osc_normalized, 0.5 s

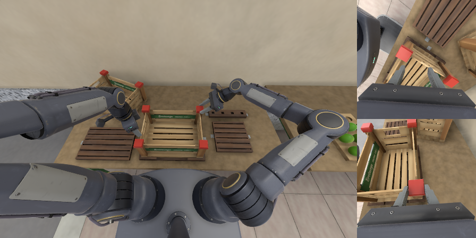R 503 -131 172, 1 66 -75, 100 -1 1, 42. L 333 203 228, 5 -9 -99, 88 47 0, 60. Base. Camera 40 0 748, 56 1 -83, 1 -100 0

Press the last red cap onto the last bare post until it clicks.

[0.004, 0.000, 0.040, -0.006, 0.002, -0.002, 0.44, 0.007, 0.000, -0.003, 0.000, 0.000, 0.000, -0.10, 0.000, 0.000, 0.000]
